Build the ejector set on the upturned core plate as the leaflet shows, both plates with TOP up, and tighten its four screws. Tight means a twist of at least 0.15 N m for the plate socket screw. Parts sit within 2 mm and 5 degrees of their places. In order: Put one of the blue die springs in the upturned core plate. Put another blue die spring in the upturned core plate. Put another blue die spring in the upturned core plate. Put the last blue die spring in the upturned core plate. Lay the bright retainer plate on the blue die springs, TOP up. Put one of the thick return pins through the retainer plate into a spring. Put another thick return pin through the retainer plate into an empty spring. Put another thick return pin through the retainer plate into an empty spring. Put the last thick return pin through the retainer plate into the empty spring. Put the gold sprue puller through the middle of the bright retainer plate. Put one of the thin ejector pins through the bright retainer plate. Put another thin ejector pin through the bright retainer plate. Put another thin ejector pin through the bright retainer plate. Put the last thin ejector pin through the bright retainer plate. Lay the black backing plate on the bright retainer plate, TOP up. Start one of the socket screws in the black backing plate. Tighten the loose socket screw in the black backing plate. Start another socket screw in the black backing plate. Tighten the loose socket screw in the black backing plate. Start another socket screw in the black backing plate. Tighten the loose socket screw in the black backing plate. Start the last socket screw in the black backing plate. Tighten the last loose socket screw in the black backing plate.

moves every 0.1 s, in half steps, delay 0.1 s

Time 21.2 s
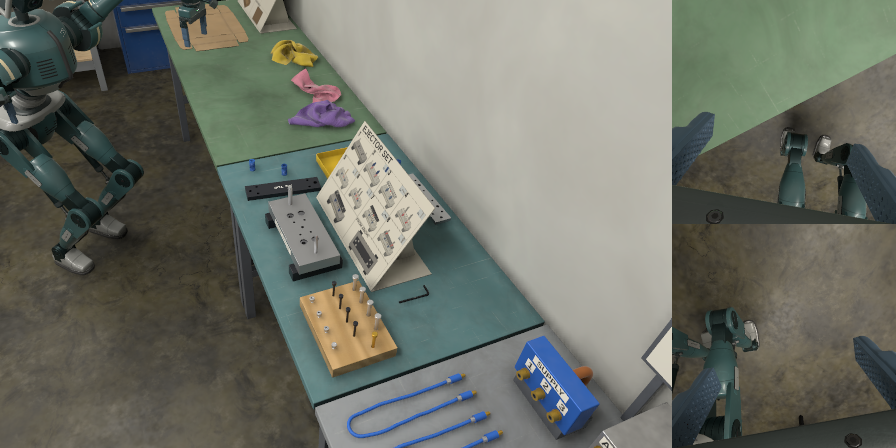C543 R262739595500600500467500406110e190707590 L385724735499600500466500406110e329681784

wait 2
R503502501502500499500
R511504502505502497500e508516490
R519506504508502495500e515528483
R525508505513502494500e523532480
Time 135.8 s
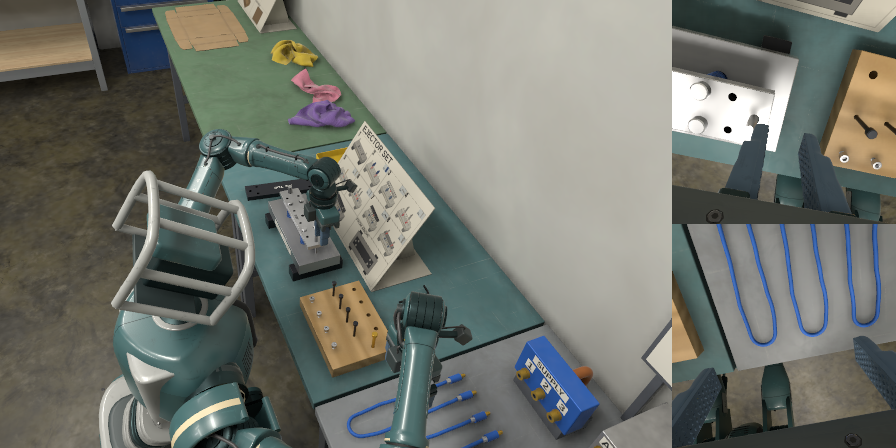C543 R549725382500600500540500408110e531698314 L509747496499600501538501407026e443701531

L549516404e581482459
L551516405e579484453
L550516408e578486447
L550516408e575490442
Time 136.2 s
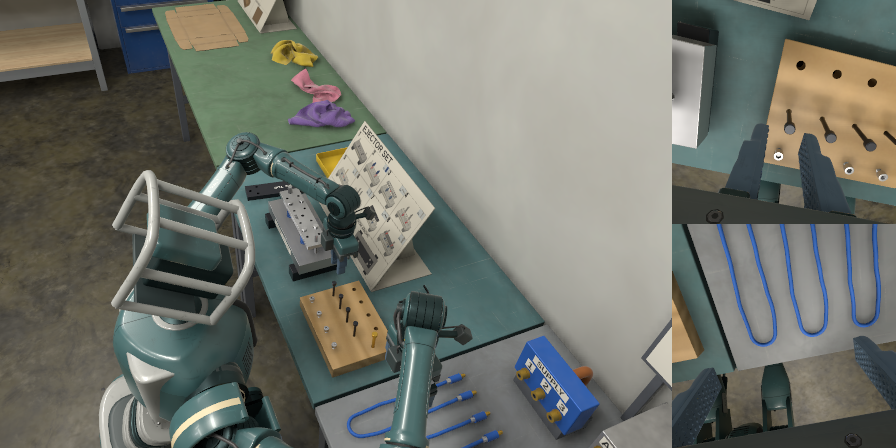C543 R549725382500600500540500408110e531698314 L520751475499600500538501407026e462697522

L549516406e573494436
L549516406e569502434
L549514406e566504429
L548514409e561508425
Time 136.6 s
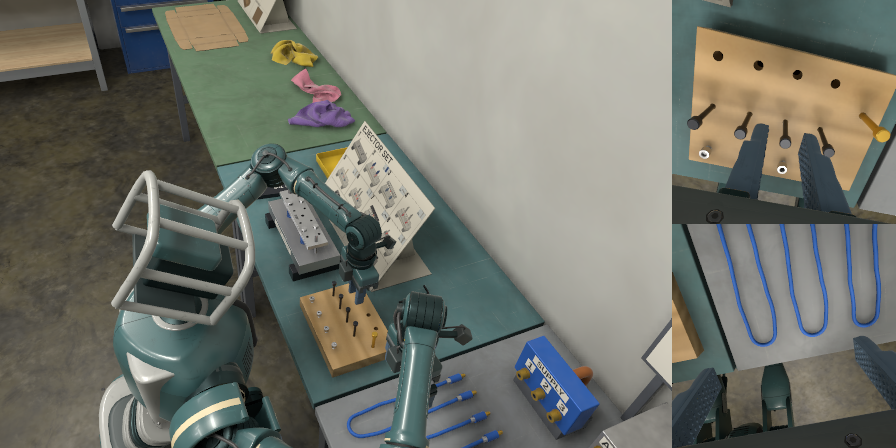C543 R549725382500600500540500408110e531698314 L531754455499600500538501408026e478696508

L543512420e548506431
L532512436e535508444
L519506466499500498500e516504470
hold
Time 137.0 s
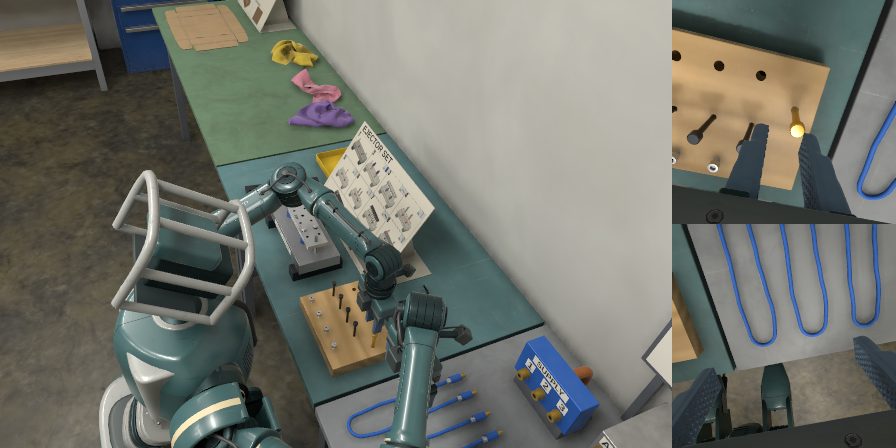C543 R549725382500600500540500408110e531698314 L540757436499600500538501407026e490697491

hold
hold
L500512500
L500524500
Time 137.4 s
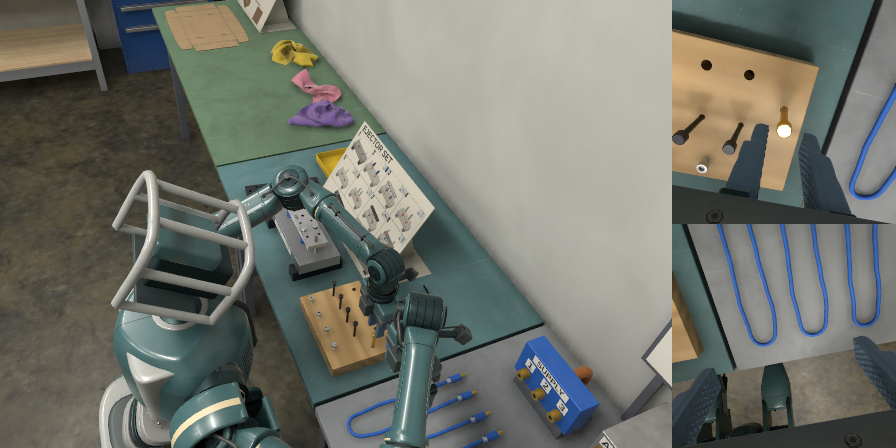C543 R549725382500600500540500408110e531698314 L541757436499600500538500407026e490697491

L501526502
L501522502
L498512501
hold
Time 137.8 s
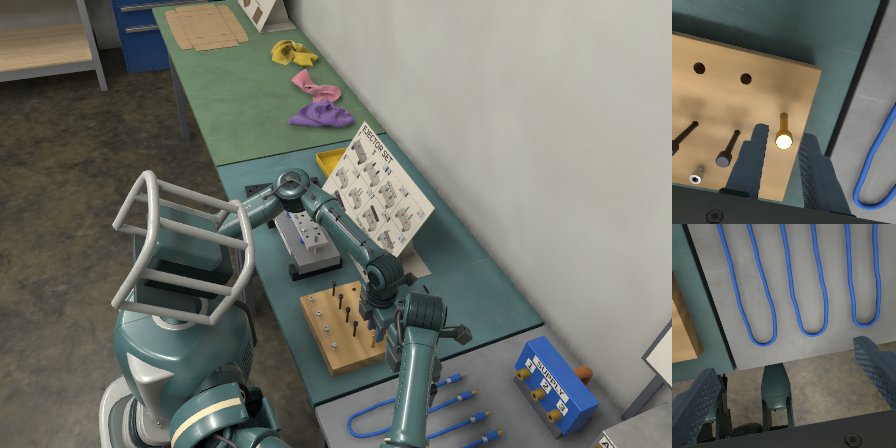C543 R549725382500600500540500408110e531698314 L541762436499600500538500407026e491700492

L500500500
L500500500500500500473
hold
hold
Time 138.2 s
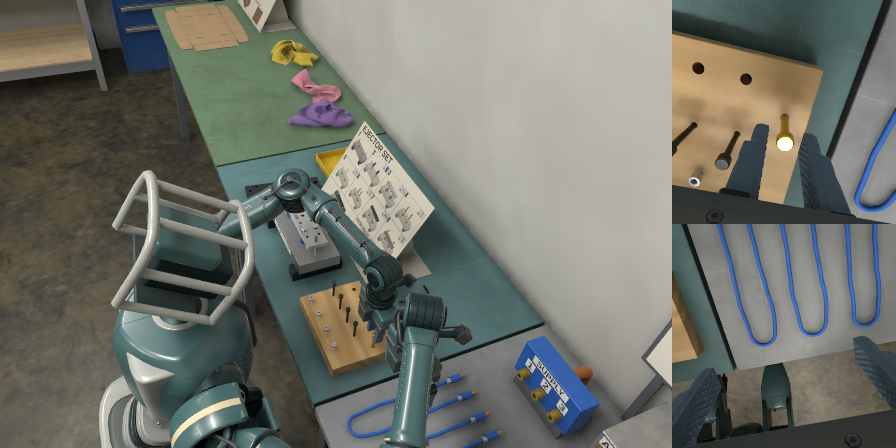C543 R549725382500600500540500408110e531698314 L541763436499600500538500408022e491700492

hold
hold
hold
L502474499
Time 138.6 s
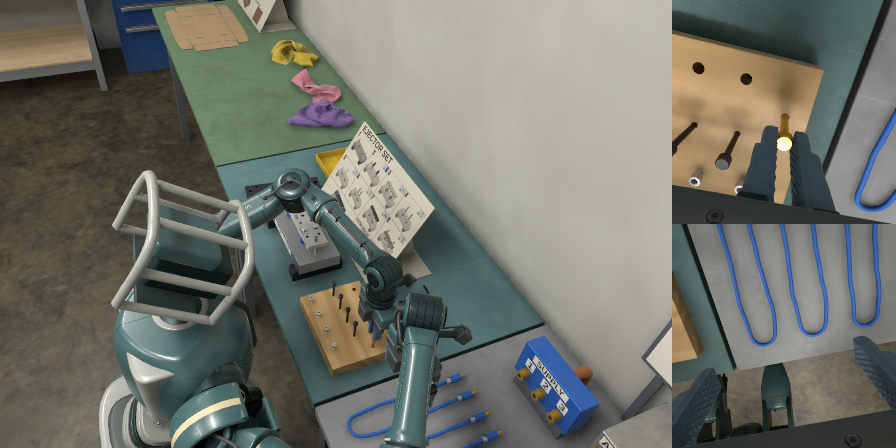C543 R549725382500600500540500408110e531698314 L541763436499600500538500408012e491700492

L499446503
L492434517
L482438535e471468528
L468452561e458472549
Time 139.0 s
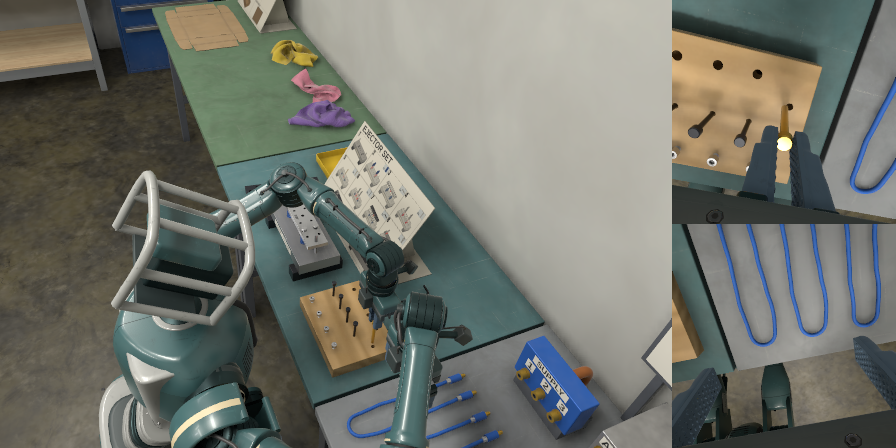C543 R549725382500600500540500408110e531698314 L539752439500600500538500408012e489696493

L461464583e446484568
L456470590e440492572
L454470592e435494569
L454470592e432498563
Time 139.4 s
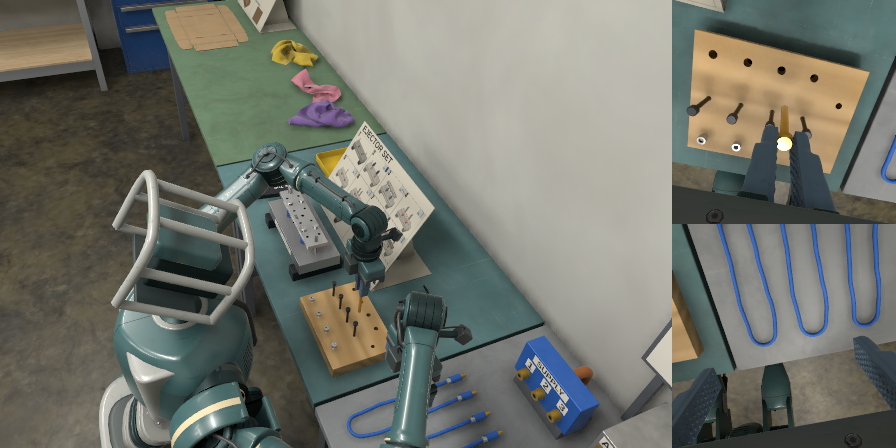C543 R549725382500600500540500408110e531698314 L531744456500600499538500408012e478692506

L456470593e431502559
L454472592e431504552
L454470592e429506548
L454470592e430508543
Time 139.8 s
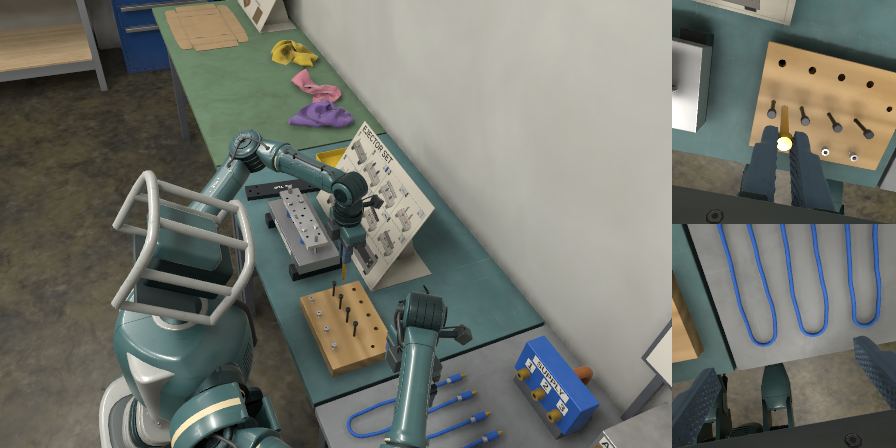C543 R549725382500600500540500408110e531698314 L521737477500600500538500407012e462692519

L456470593e431510537
L456472593e432514532
L454470592e436514527
L454470592e440514522
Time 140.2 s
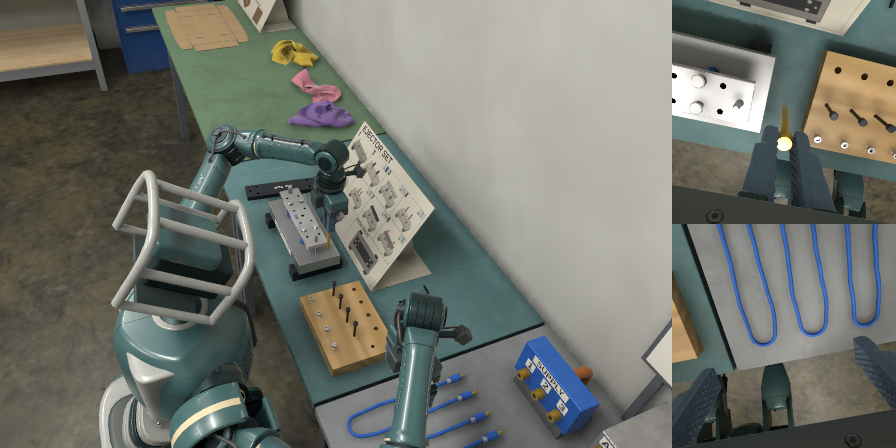C543 R549725382500600500540500408110e531698314 L511731497500600499538500407012e447695527

L456470590e443514518
L456470593e445506512
L457474592e448502508
L458492587e453512509
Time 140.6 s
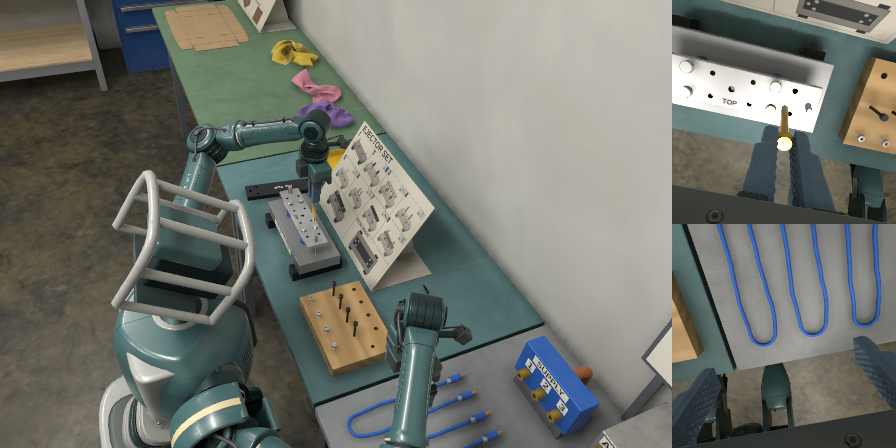C543 R549725382500600500540500408110e531698314 L501724517500600499538499407012e434697531

L462514574e459522510
L477536549
L491544520
L499530503
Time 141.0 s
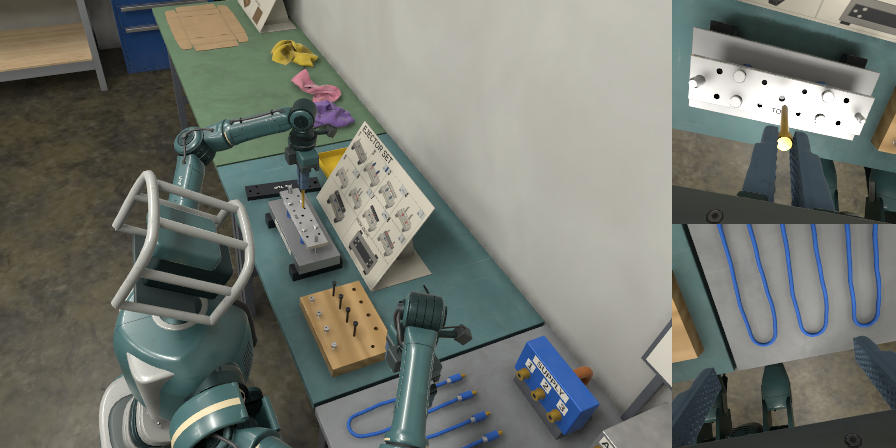C543 R549725382500600500540500408110e531698314 L494729530499600500538500408012e425701533

L500510500
hold
L500500500
L500502500
L500512500
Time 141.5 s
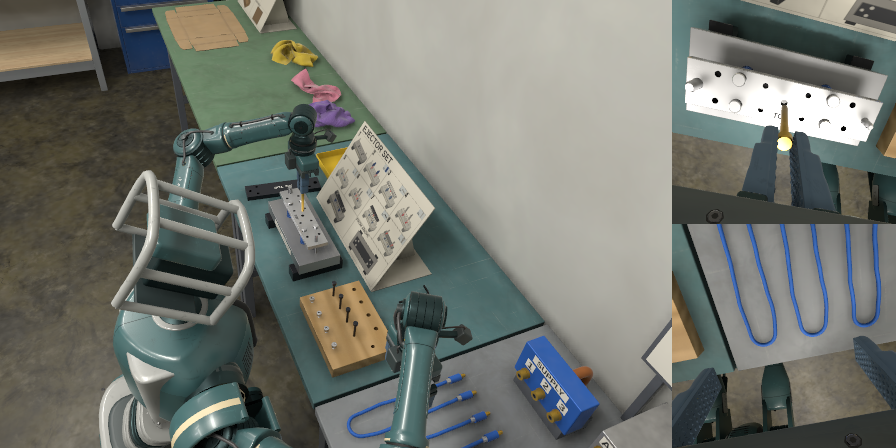C543 R549725382500600500540500408110e531698314 L494731530499600500538500407012e424703534

L501520502
L501520502
L500514500
L500512500
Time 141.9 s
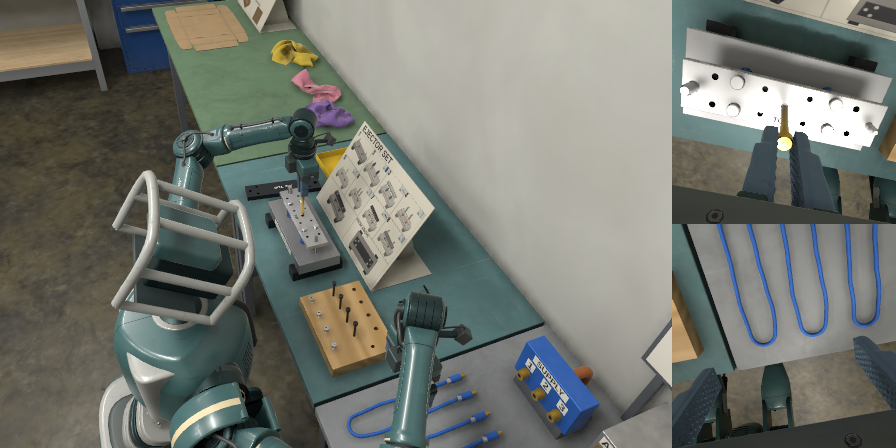C543 R549725382500600500540500408110e531698314 L494735530499600500538500408012e424705534

L500510500
L500506500
hold
hold
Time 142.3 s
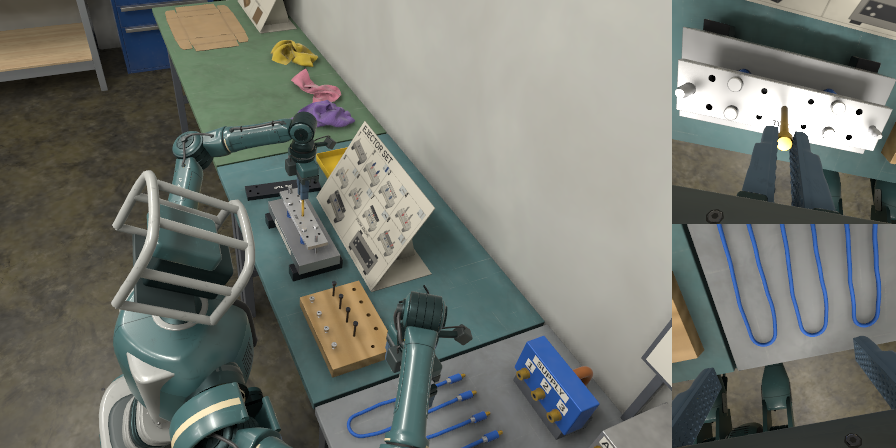C543 R549725382500600500540500408110e531698314 L494737530499600500538500407012e423705534

L500520500
L500540500
L500548500
L500548500
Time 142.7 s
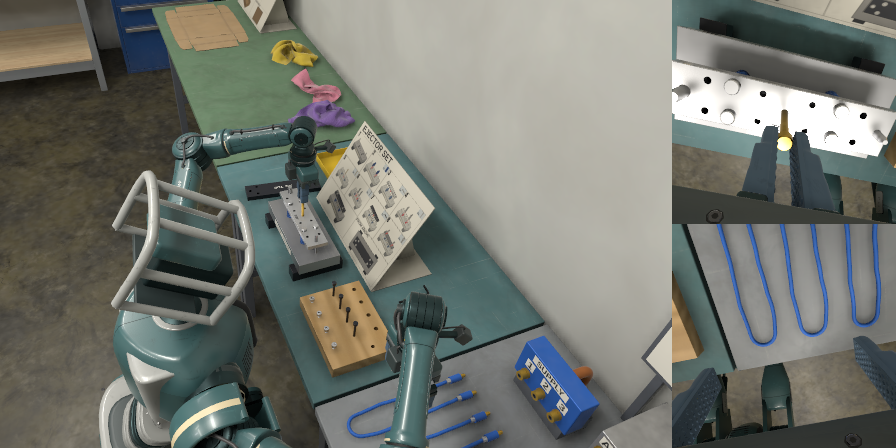C543 R549725382500600500540500408110e531698314 L494742530499600500538500407012e422708535

L500548500
L500546500
L500534500
L500522500
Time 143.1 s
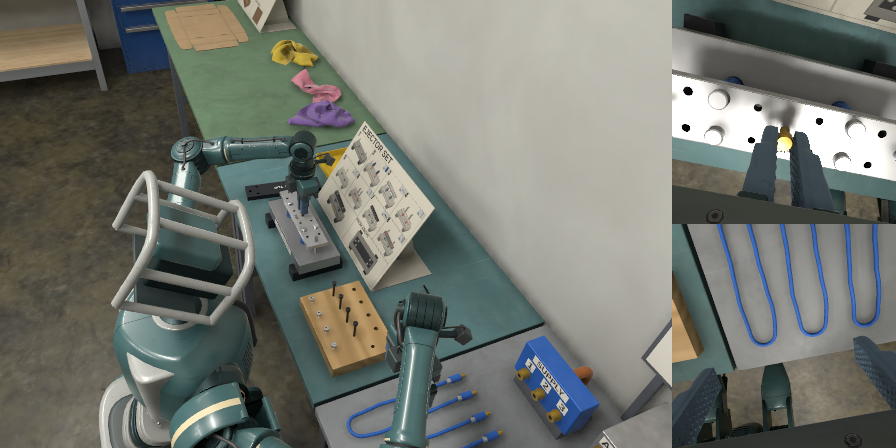C543 R549725382500600500540500408110e531698314 L494752530499600500538500407012e421711536

L500510500
hold
hold
L500502500499500503510
L500502500499500503507
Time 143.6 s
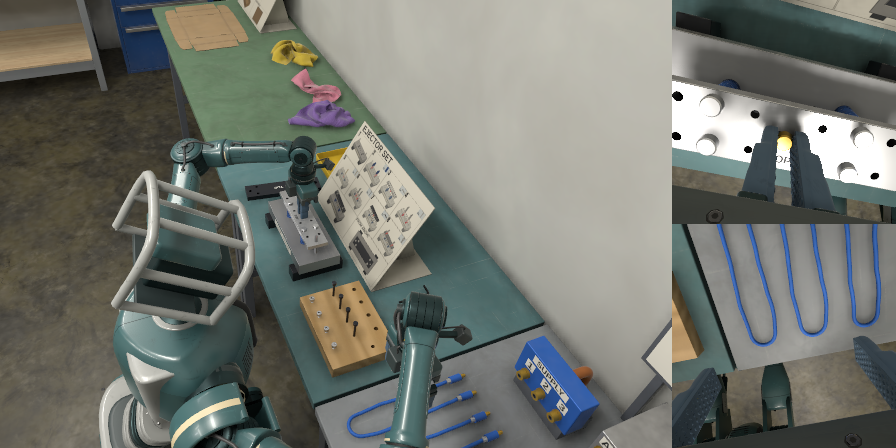C543 R549725382500600500540500408110e531698314 L494754530499600500538500408012e421712536

L500502500500500500500
hold
L500486500e499488498
L501458497
